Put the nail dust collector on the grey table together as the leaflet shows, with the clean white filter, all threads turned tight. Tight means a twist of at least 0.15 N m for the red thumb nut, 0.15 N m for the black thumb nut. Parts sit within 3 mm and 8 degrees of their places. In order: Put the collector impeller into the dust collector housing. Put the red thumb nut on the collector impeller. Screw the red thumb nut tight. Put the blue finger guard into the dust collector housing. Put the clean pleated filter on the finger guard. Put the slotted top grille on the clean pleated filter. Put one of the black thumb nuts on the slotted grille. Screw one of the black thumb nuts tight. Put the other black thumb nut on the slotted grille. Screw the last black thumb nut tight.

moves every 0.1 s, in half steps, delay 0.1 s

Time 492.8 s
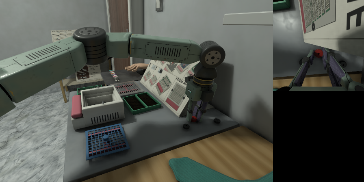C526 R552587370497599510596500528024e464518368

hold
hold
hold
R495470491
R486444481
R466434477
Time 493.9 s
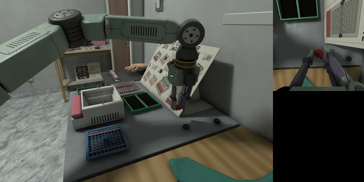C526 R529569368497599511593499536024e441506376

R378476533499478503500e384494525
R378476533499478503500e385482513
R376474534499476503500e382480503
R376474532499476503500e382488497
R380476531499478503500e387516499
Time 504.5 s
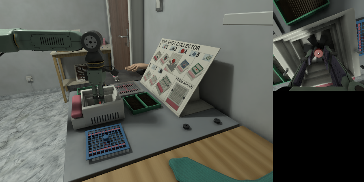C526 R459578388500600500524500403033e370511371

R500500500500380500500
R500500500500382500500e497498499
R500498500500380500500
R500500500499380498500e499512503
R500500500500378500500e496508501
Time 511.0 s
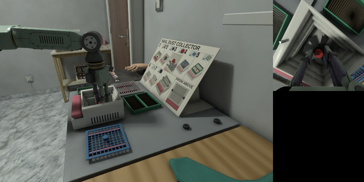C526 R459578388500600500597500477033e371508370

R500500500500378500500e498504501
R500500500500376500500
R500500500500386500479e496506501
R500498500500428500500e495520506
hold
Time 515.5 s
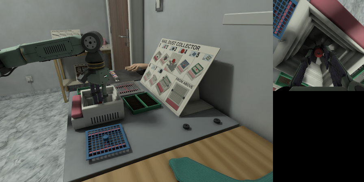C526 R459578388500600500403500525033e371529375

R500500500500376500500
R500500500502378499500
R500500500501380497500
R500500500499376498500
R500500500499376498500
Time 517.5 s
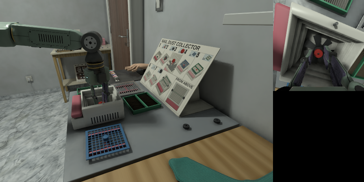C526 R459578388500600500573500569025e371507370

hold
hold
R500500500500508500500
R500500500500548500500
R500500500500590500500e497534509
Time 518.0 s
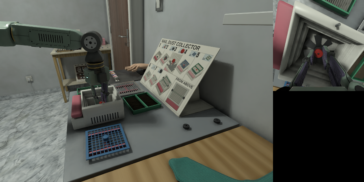C526 R459578388500600501576500565024e371508370

R500500500500610500500
R500500500500614500500
R500500500500614500500
R500500500500616500500
R498500501501614502500
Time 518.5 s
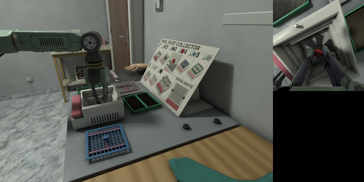C526 R459578388500600500595500470024e370517372

R498502501501616502500
R499502503501614502500
R499502503501616502500
R499502503501614502500
R499502503501616502500e502526506
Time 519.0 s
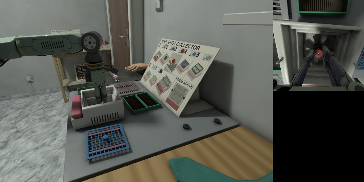C526 R459578388500600500511500401024e370523374

R499502503501616502500
R499502503502614499500
R501502502502616499500
R501502502503614501500
R501502502503616501500
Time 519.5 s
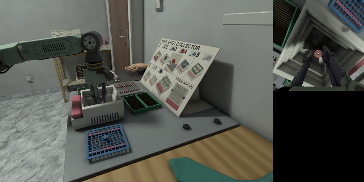C526 R459578388500600500419500441024e370529375

R501502502502614499500
R501502502500616500500e500498500
R501502502500614500500e499484498
R501502502502616499500
R501502502502610499500
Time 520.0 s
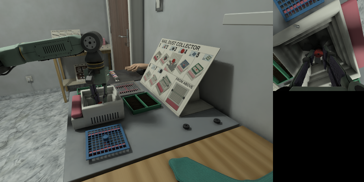C526 R459578388500600500405500531024e370529375

R501502502500568500500
hold
hold
hold
R503502501502502499510
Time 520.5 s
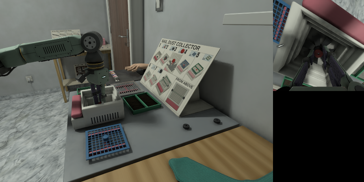C526 R459578388500600500424500565024e370531375

hold
R501502502500502500500
R500500500
hold
hold
hold
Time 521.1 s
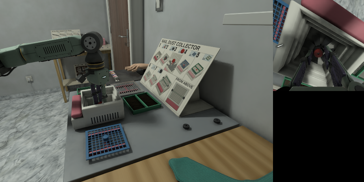C526 R459579388500600500425500566034e371531375

R501466497500492500500e501466497
R502434493500484500500e501428491
R506418477500472500500e505418488
R512424457500462500494
R522442430500452500500
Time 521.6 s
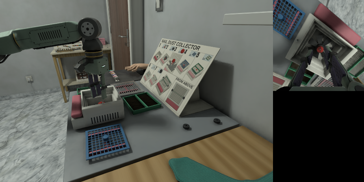C526 R461562381500600501412500547033e371516373

R528464408500444500500
R531486390498436501500
R534500381497432499500e537458503
R535516383497434499500e546476513
R530530399497442499500e553500521
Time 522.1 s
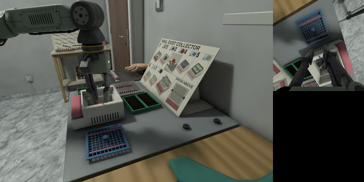C526 R468560355500600501400500496028e380504373

R521552426497454499500e550526526
R516570449497466499500
R507564477497480499500
R503548491500490500500
R501526497500496500500
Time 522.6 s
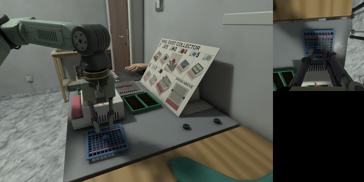C526 R472575343499600501405500469028e389508378

hold
hold
hold
hold
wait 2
R499516498
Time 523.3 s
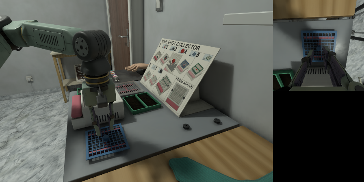C526 R472576343500600500405500468028e389508378

R499530498
R499532498
R499526498
R499520498
R500516500
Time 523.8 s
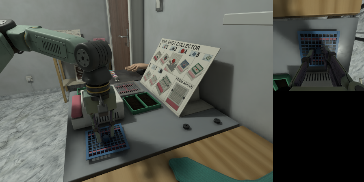C526 R472583343500600500405500469028e390511379

R500510500
hold
hold
R500500500499500498480
hold
R500500500500500500500
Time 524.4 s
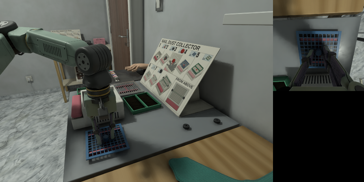C526 R472584343501600500405500468023e389512379

hold
hold
hold
hold
hold
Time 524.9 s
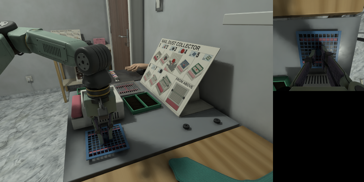C526 R472584343500600500405500469016e390512379

hold
hold
R500466500
R501432502
R499404504
R497396509
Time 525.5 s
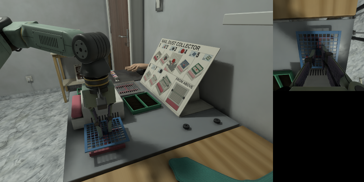C526 R472569343501600500405501468016e388507377

R491404526500498500500
R486428542
R481454567
R475478587
R468496608500498500500
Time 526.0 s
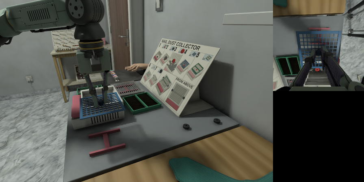C526 R468555357501600500405501468016e379506374

R466508615
R465518617
R468526606503498501500
R475546581e482526497
R484562555
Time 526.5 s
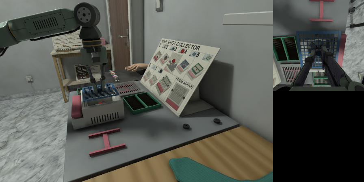C526 R460561384501600499406500466016e371515373

R492558528
R497544511
R501524502
hold
hold
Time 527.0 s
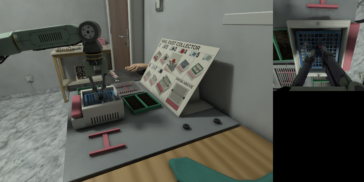C526 R459570388501600500406501466016e370520373

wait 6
R500502500
hold
R500502500
hold
hold
hold
R499500498498500501500
hold
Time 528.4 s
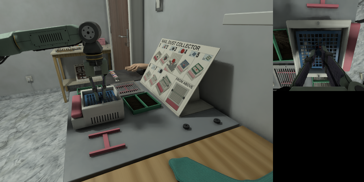C526 R459571388501600500406501466016e370520373

hold
hold
R500510500
R500518500
R500520500
R500516500
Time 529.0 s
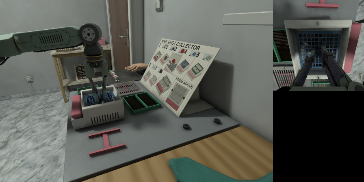C526 R459573388500600499406500466016e370521373

R500510500
hold
hold
R500504500500500500510
hold
hold
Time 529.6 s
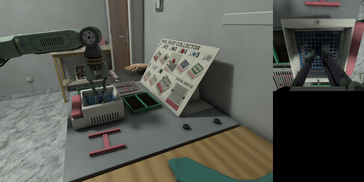C526 R459574388501600500406500466020e370522374

hold
hold
hold
hold
hold
R497470503500492500500
